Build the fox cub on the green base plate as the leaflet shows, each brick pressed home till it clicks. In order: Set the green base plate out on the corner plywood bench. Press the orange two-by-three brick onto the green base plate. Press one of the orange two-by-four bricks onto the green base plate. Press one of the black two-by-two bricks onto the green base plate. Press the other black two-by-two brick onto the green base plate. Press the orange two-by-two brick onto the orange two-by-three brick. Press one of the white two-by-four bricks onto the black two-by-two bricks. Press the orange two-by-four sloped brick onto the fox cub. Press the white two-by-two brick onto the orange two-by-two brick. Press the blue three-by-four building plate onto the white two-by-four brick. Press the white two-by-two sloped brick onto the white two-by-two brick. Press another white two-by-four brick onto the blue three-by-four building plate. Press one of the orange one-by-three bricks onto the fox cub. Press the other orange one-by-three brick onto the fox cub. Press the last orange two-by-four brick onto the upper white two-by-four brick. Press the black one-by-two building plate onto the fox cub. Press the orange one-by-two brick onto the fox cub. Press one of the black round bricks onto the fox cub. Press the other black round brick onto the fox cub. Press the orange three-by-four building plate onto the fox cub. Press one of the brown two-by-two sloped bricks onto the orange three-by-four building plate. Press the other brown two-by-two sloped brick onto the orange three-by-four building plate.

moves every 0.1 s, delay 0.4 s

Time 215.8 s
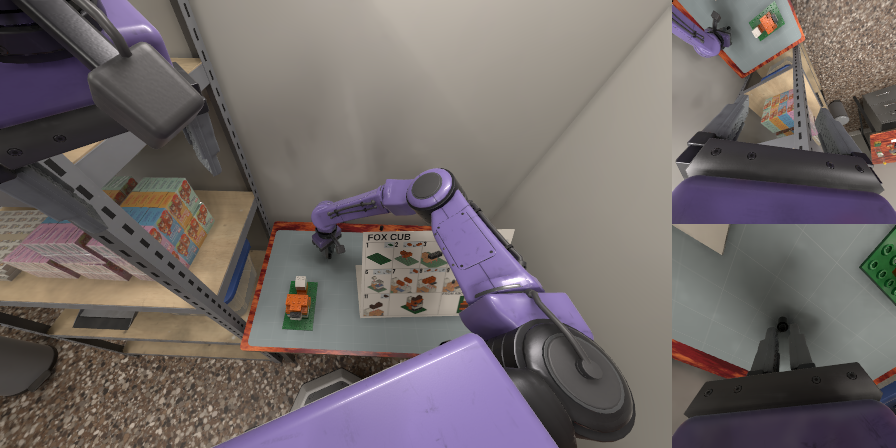C551 R492684364500600500426500433018e549577330 L458537291478596519432499427094e409510229

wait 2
R499484498500496500500
R497467494500490500500
R491450484500480500500e513469501
R485445470500470500500e514466499
R478449456500461500500e509470498
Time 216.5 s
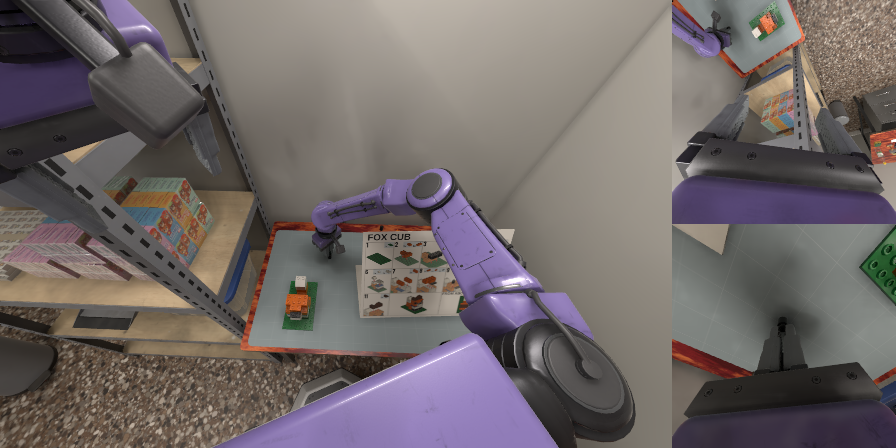C551 R492684364500600500426500433008e550576330 L458537291478596519432499427094e409510229

R473456447500455499500e500474497
R470467441499452499500e493481497
R469475439499450499500e487487497
R468483437499450500500e481492497
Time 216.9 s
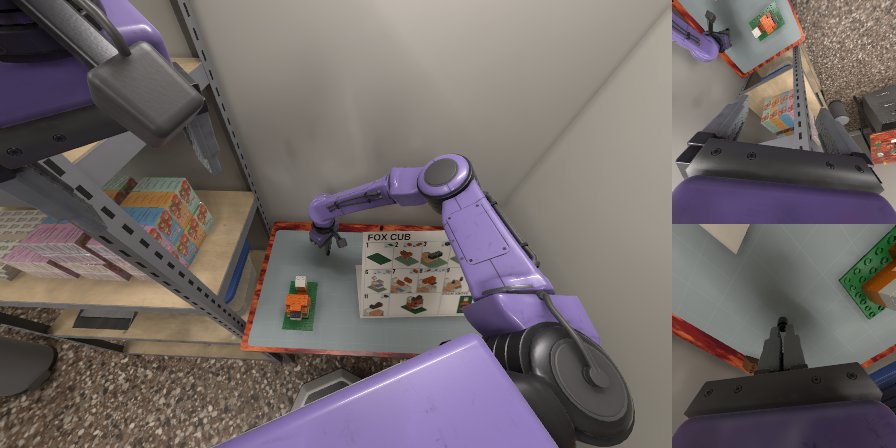C551 R489668358500600501444500417008e554565330 L458536291478596519432499427094e409510229

R467488436500451500500e477498497
R466494433500452500500e472504497
R466500433500455500500
R469507437499462500500
